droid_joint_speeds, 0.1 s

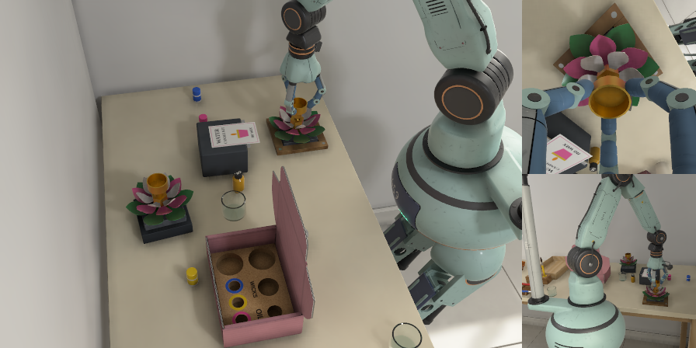R joints 46 21 128 11 27 -165, 246 -273 904, -1 0 -100, -35 94 0, 38, tips 0 -26 146, 24 13 146, -24 13 146. Torso joints 282. Base. Camera 573 826 1830, -15 -68 -72, -98 20 1

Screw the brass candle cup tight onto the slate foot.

[0.01, 0.02, 0.01, 0.01, -0.03, -0.02, 0.84, 0.000, 0.000, 0.000, 0.000, 0.000, 0.000, 0.008, 0.010, -0.001, 0.000, 0.000, 0.000, 0.00]
